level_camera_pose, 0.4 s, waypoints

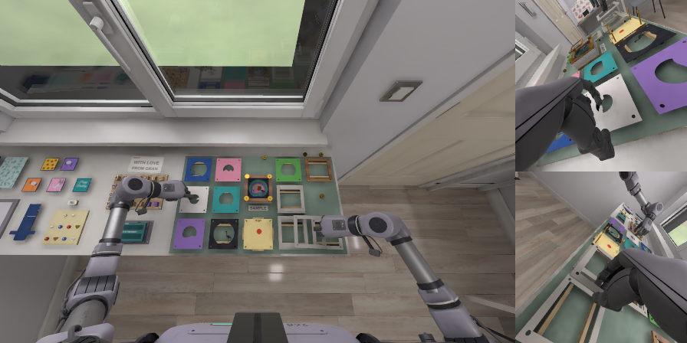R 264 726 24, 0 100 0, -100 0 0, 9, tips 15 35 124, 21 59 125, 5 58 125, -12 42 56, -28 39 51. L -337 776 171, 0 100 0, -98 0 -20, 30, tips 15 -16 109, 24 -77 109, 5 -44 74, -11 -40 66, -27 -37 59. Base. Head 0 69. Camera 814, 0 93 36, 100 0 0
R566681256500600500400500500009t500500500i500500500m500500500r500500500l500500500 L416694293500600500402500480030t500500500i500500500m500500500r500500500l500500500 B500500500 E500500

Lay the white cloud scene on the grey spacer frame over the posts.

R524681255498600500400498497000t501515495i499493498m500492496l500500501 Lm500500499l500501500 E499500
